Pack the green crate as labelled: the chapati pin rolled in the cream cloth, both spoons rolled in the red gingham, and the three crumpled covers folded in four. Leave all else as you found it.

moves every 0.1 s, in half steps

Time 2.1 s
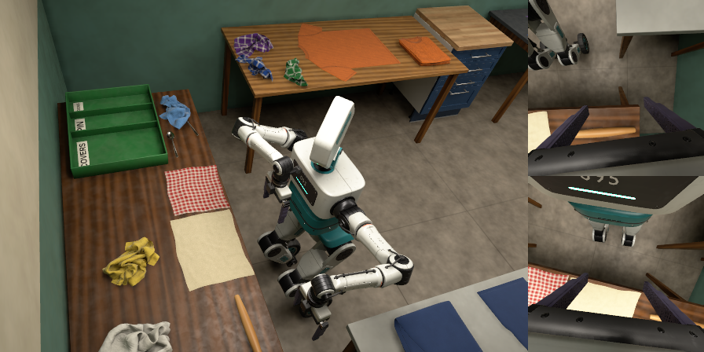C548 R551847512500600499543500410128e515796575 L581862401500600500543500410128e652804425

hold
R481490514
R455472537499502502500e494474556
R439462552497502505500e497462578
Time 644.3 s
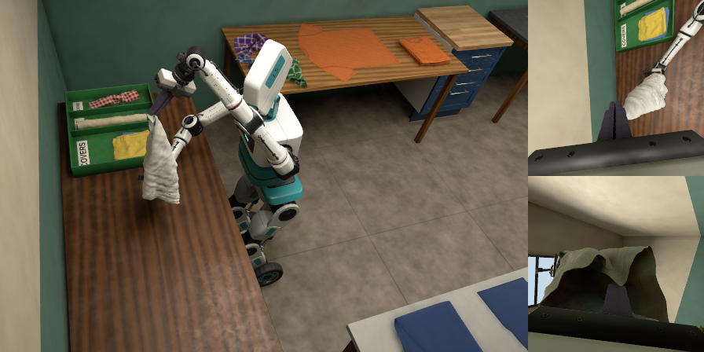C548 R439822522520426436521567429000e456847630 L431749532445583489575555538002e516751537

hold
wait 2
R500502500 L500498500e497500505
Re503494495 L500492500e497494505
Re506488492 L500484500e499484502
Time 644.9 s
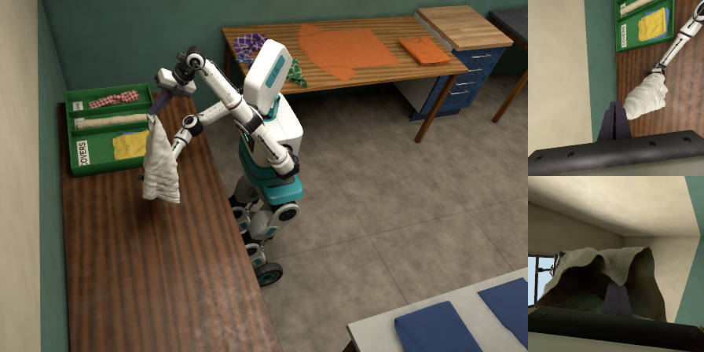C548 R439822522520426436522567429000e456847629 L431748532445583489575555538002e516750538

Re511484488 L502474499e500474500
Re514482485 L500468500e500468500
Re518480482 L500466500e499464498
Re521480479 L500464500e499464498
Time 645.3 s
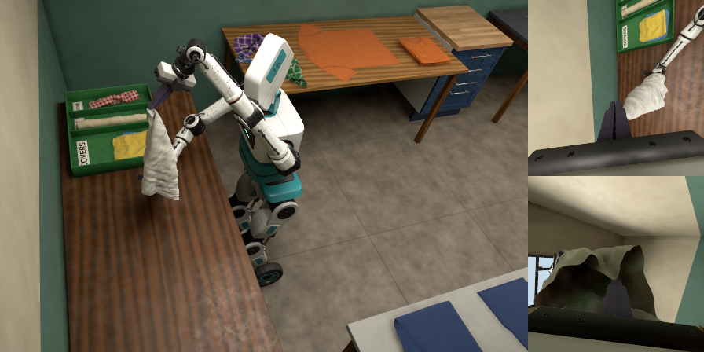C548 R439822522520426436521567429000e459843626 L431741532445583489575555538002e516744538

Re520478477 L499466498e500464500
Re520480477 L499470498e500468500
R500498500e519484480 L500474500e500474500
Re512488486 L498482501e500480500
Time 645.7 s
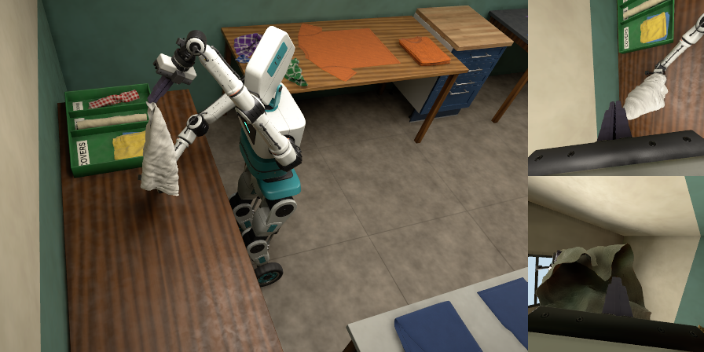C548 R439822522520426436521567429000e463838621 L431734532445583489575555538002e516737538

L500490500e500490500
Le500498500
hold
hold
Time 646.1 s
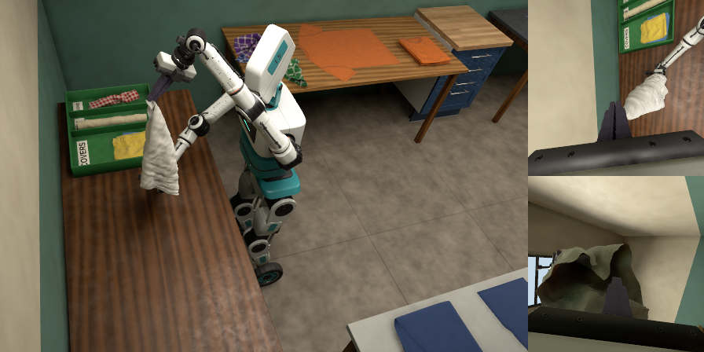C548 R439822522520426436522567429000e464838620 L431733532445583489575555538002e516735538

L500500500
hold
hold
hold
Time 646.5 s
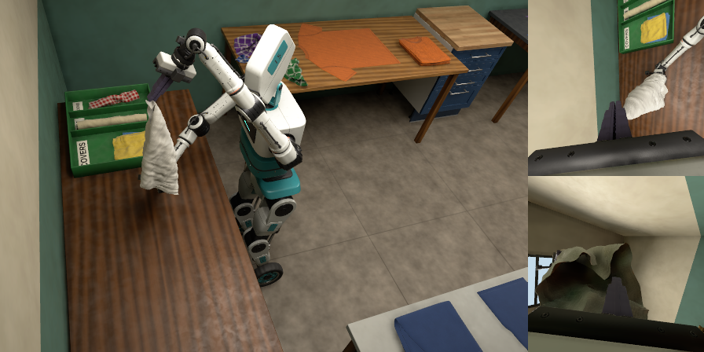C548 R439822522520426436522567429000e464837620 L431733532445583489575555538002e516735538

hold
hold
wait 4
R504500505498496486510
R505500511496490472511
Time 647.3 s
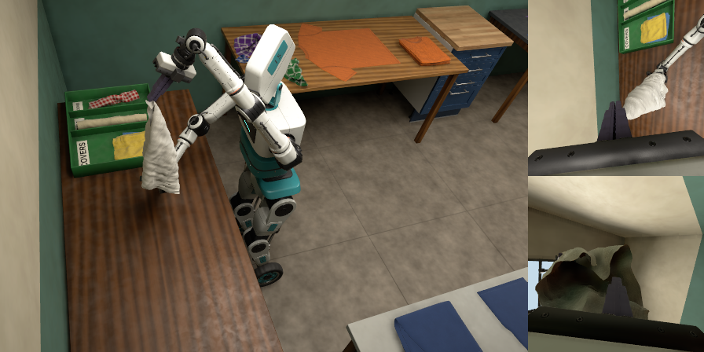C548 R440822523516424437528564429000e464838622 L431733532445583489575555538002e516735538

R504500513496488468500
R504502513497488470506
R504502513495488470500
R504502511494488468506
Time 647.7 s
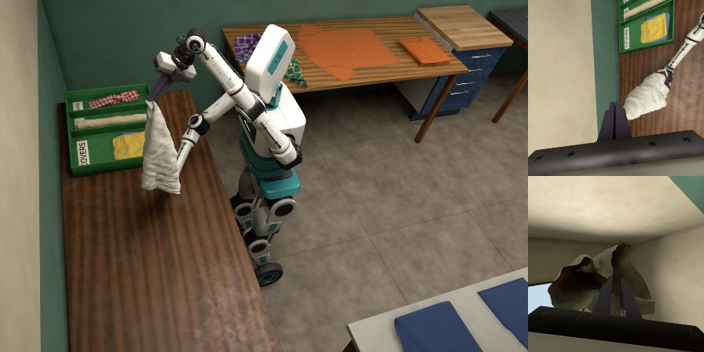C548 R440822526502419441549553430022e464843628 L431733532445583489575555538002e516735537

R504502511496488468500
R504502513496488468505
R504502513494488468500e505514522
R504504511495488470506
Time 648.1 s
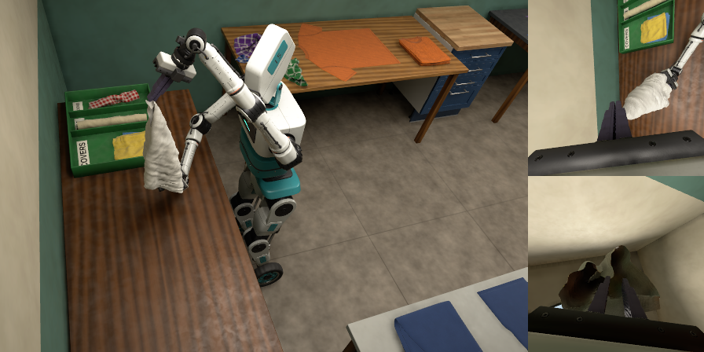C548 R441822528487419443567536435033e465848634 L431733532445583489575555538002e516735537

R505504511495488470500
R504504511496488468505
R504504511496488468500
R504504511495488470506
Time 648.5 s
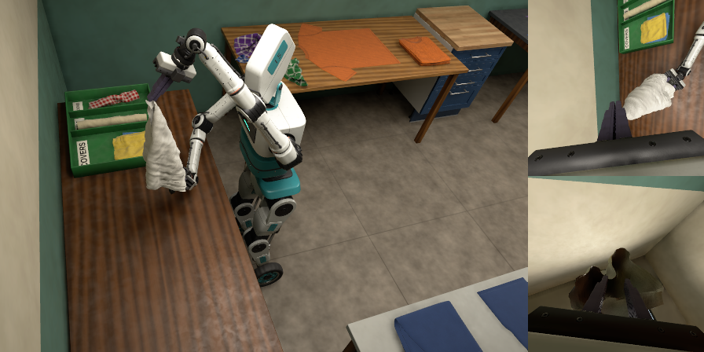C548 R442823531473422444579515441044e467852639 L431733532445583489575555538002e517735536

R505506511495488470500
R505506509496490472500
R502502506499494482500
hold
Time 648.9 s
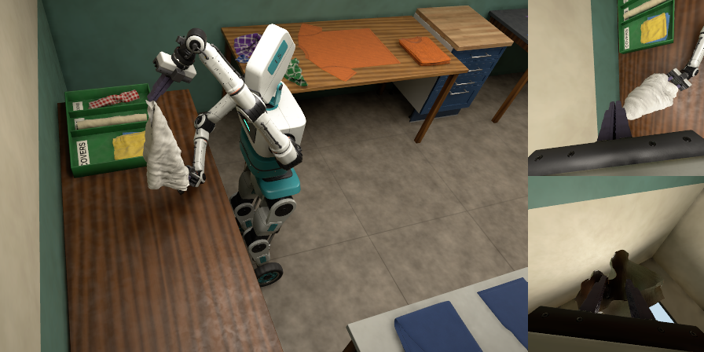C548 R443824533463426443584500446044e469855643 L431733532445583489575555538002e517735536

R500500500
hold
hold
hold
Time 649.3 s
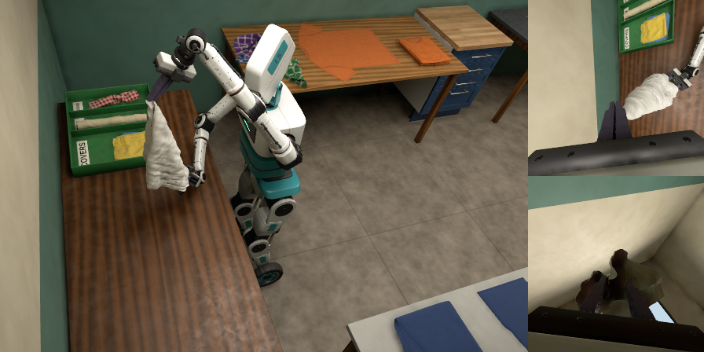C548 R443824533463426443584500445044e469855644 L431733532445583489575555538002e517735536

hold
hold
hold
hold
hold
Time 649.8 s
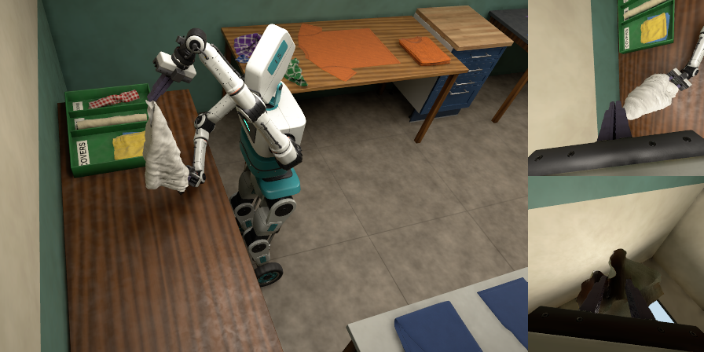C548 R443824533464426443584500445044e469855643 L431733532445583489575555538002e517735536

hold
hold
hold
hold
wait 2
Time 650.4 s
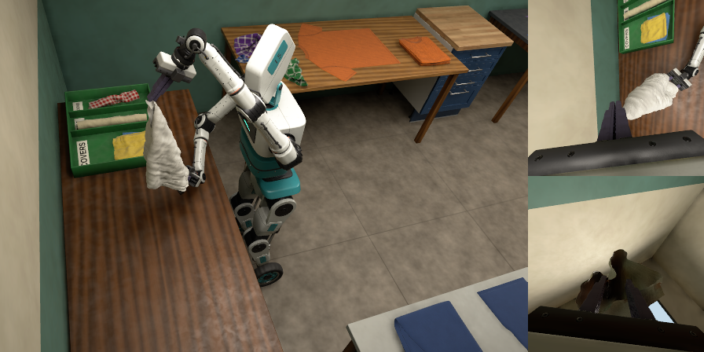C548 R443824533464426443584500445044e469855643 L431733532445583489575555538002e517735536

hold
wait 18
R500498500
R494490494e491490492
R486482490
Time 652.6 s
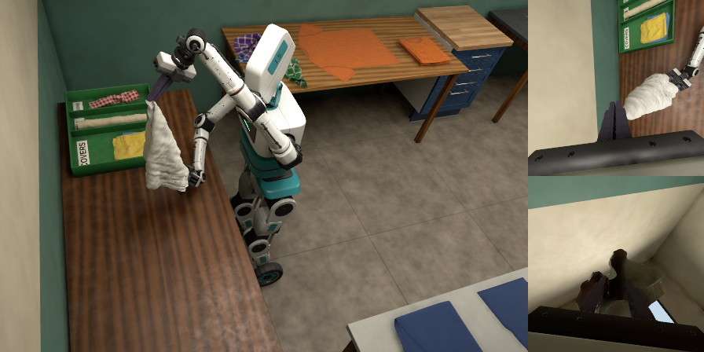C548 R442823532463426443584500445044e468854643 L431733532445583489575555538002e517735536

R485478486
R485476486
R486476488
R486480488
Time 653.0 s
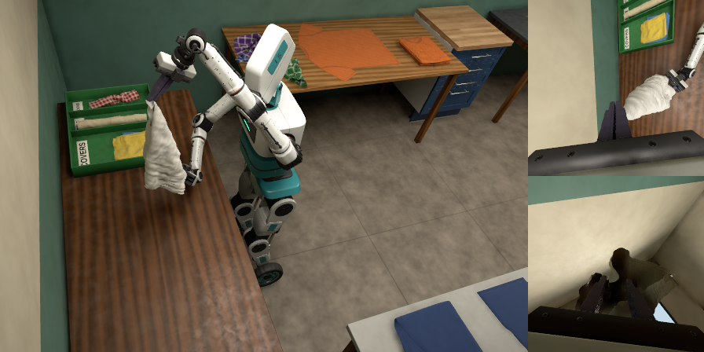C548 R439818529464426443584500446044e467852641 L431733532445583489575555538002e517735536

R491488492
hold
hold
hold
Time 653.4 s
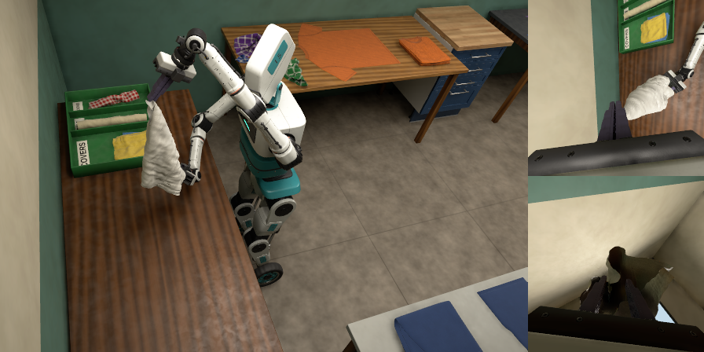C548 R438816528464426443584500445044e466851640 L431733532445583489575555538002e517735536

hold
hold
hold
hold
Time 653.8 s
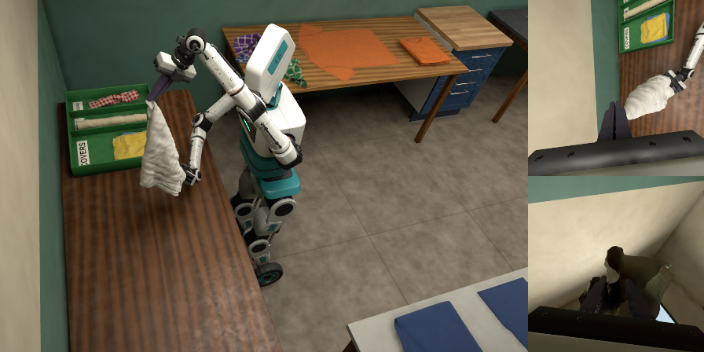C548 R438816528464426443584500445044e466851640 L431733532445583489575555538002e517735536

hold
hold
hold
hold
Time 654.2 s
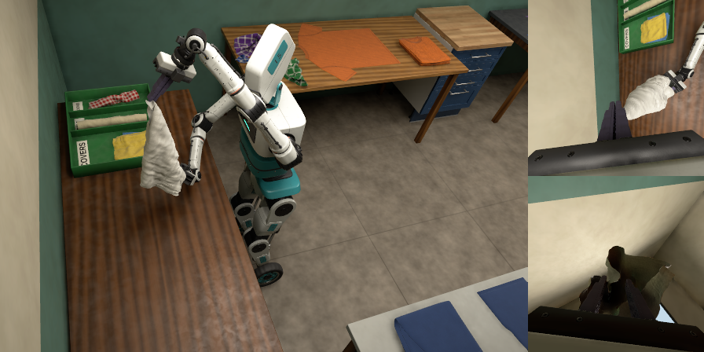C548 R438817528464426443584500445044e466851640 L431733532445583489575555538002e517735536

hold
hold
hold
hold
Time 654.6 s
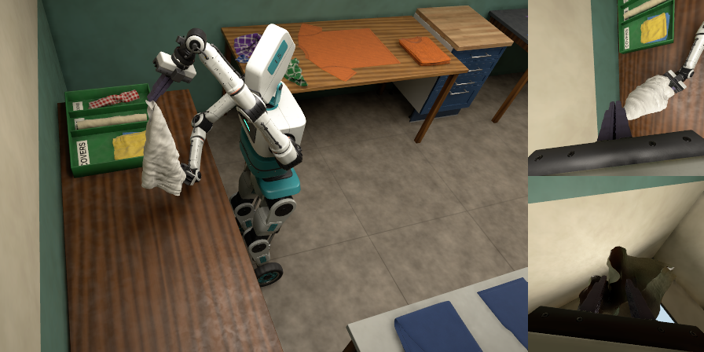C548 R438817528464426443584500445044e466851640 L431733532445583489575555538002e517735536

hold
hold
hold
hold
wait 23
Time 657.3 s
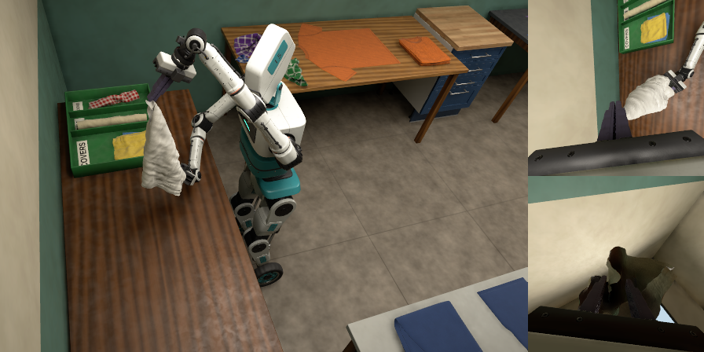C548 R438817528464426443584500445044e466851640 L431733532445583489575555538002e517735536

R494490494
R489482485
R488478481
R490480482
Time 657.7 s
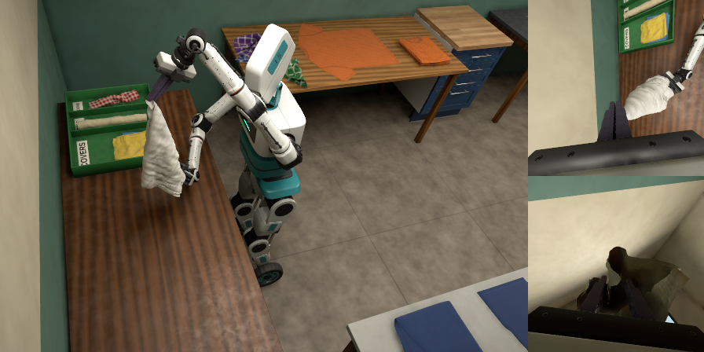C548 R436813525464426443584501446044e466850637 L431733532445583489575555538002e517735536

R493488490
hold
R500500500
hold
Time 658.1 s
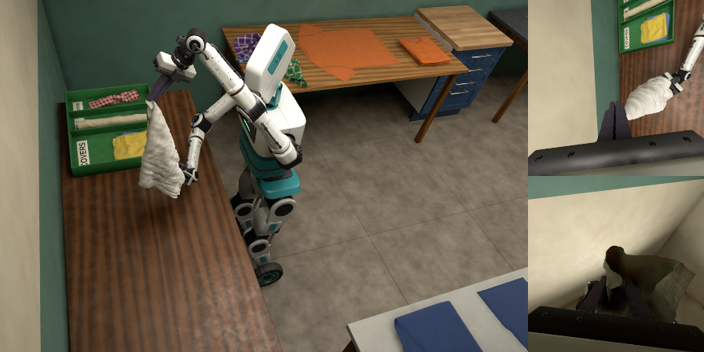C548 R435812524464426443584500445044e465849636 L431733532445583489575555538002e517735536

hold
hold
hold
hold
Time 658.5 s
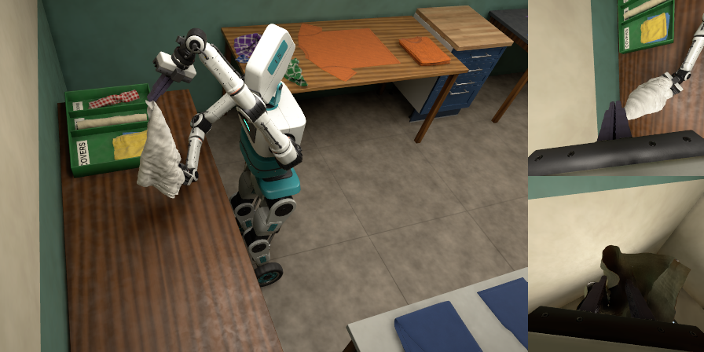C548 R435812524464426443584500445044e465849636 L431733532445583489575555538002e517735536

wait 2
R498500501500500500490
R498498501500500500480
R496498501
R496498501500500500470
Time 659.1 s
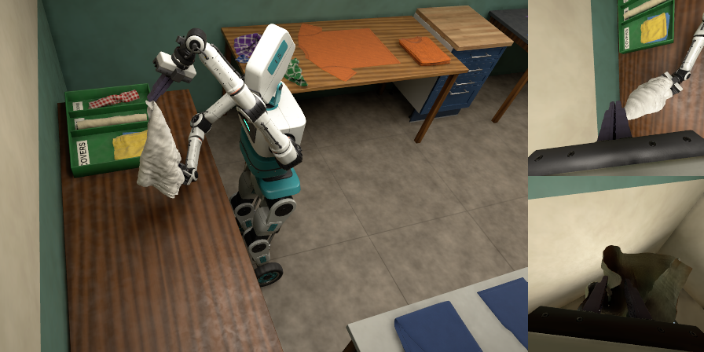C548 R434812524464426443584500445027e465849636 L431733532445583489575555538002e517735536

hold
R498498501
R498500501500500500493
hold
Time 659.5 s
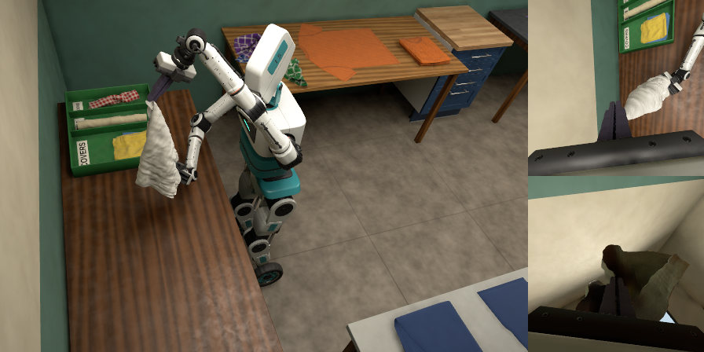C548 R434811524464426443584500445004e465849636 L431733532445583489575555538002e517735536

hold
hold
R500500500500500500495
hold
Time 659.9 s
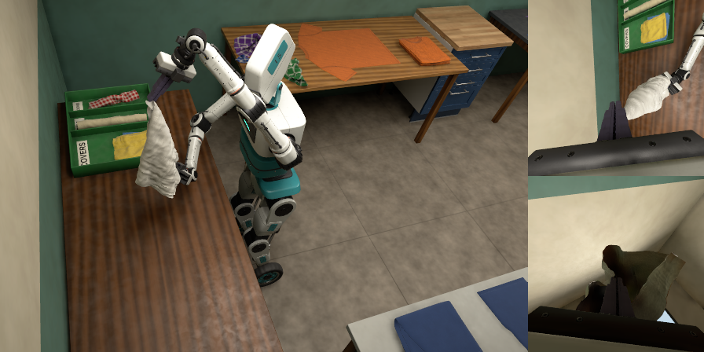C548 R434811524464426443584500445002e465849636 L431733532445583489575555538002e517735536

hold
hold
hold
hold
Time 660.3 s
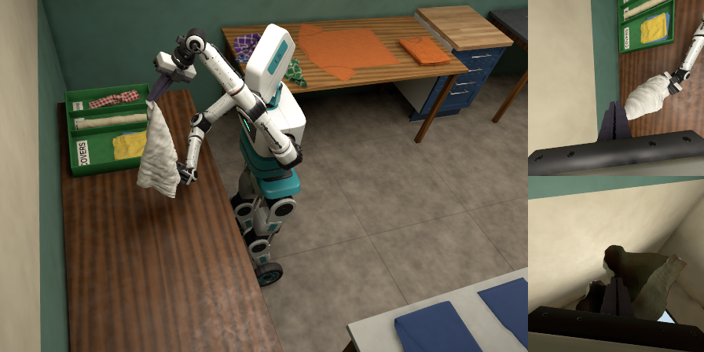C548 R434811524464426443584500445002e465849636 L431733532445583489575555538002e517735536

hold
hold
hold
hold
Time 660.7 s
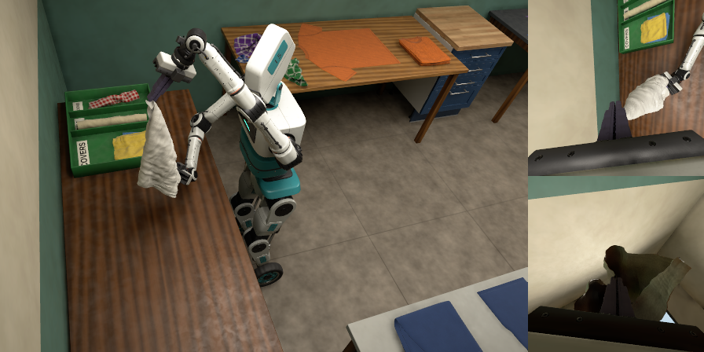C548 R434811524464426443584500445002e465849636 L431733532445583489575555538002e517735536

hold
hold
R481496500502498499500 L502500499496506499500
R463494497503496497500 L502502499491512499500
R455494495505496496500e476476505 L502502499491514499500
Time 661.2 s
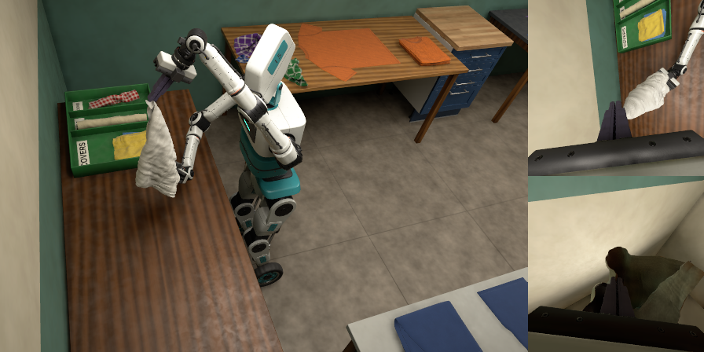C548 R429810524464427441585500447002e463847637 L431734532445583489577556531002e518734535

R455494495507496496500 L504502499491514499500e501498496
R455494497507496496500 L504502499491514497500
R455494497505496496500 L504500499491512497500
R455494497505496496500 L502502499491512499500
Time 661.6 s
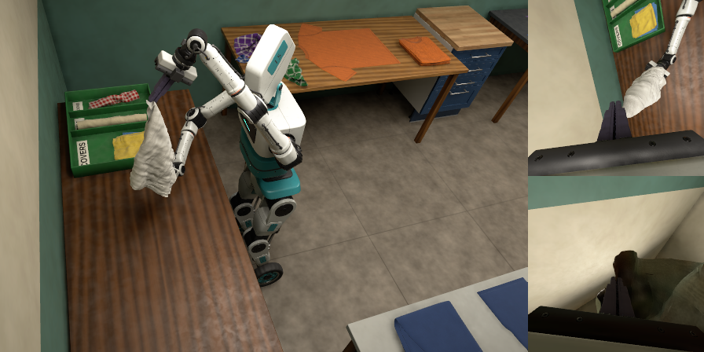C548 R419809523464431437587501450002e459842638 L432734532445583489581556519002e518735535

R457494496507494496500 L502502499491514499500
R464496505509494495500 L503504495489520497500
R469496514511494495500 L498506492484524496500
R472496517513492494500 L495506491482524497500
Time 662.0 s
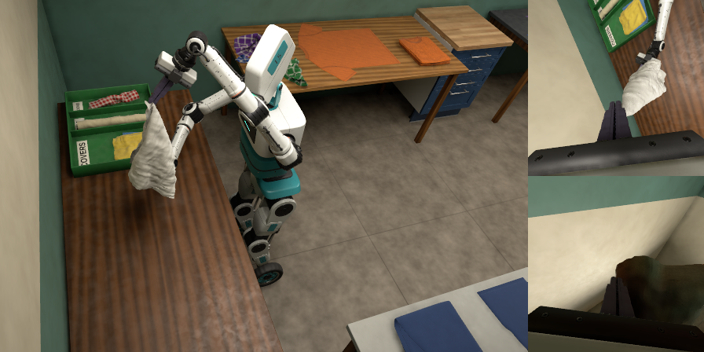C548 R411808525464437430589501454002e455838642 L432735531445583489583555500002e519734531

R472496519513492494500 L497506490482524497500
R472498519513492494500 L499506490483526499500
R472496517513492494500e479466536 L498506492485526498500
R474496516513492496500 L498504492484524496500
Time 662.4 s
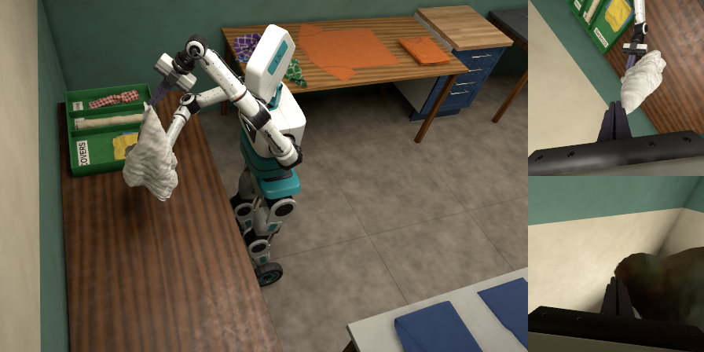C548 R405807529466446423591501460002e451832651 L431736528444582489582552477002e521734526

R472494519511492496500 L497506490482524497500
R472496519511492495500 L497506490482524497500
R474496516513492494500 L497506490484524496500
R472498517513494494500 L498506492484524496500
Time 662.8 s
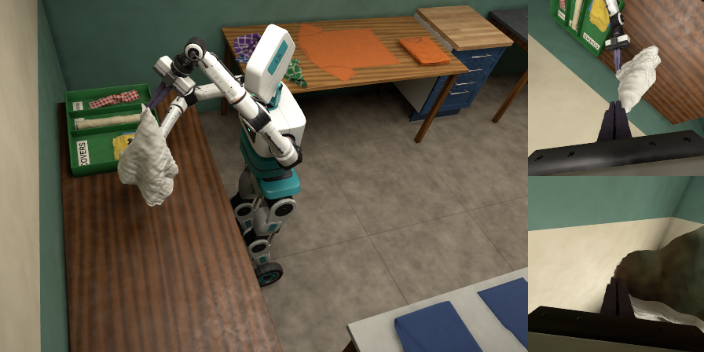C548 R398806533469455416594501465002e447824657 L431737526444582489577546456002e521735524

R472496519513494494500 L495506491482524497500
R477494522512494492500 L493508490481524500500e510498484
R483492526512494490500 L490512488481524500500e511500482
R485492527514496490500 L490512486481524500500
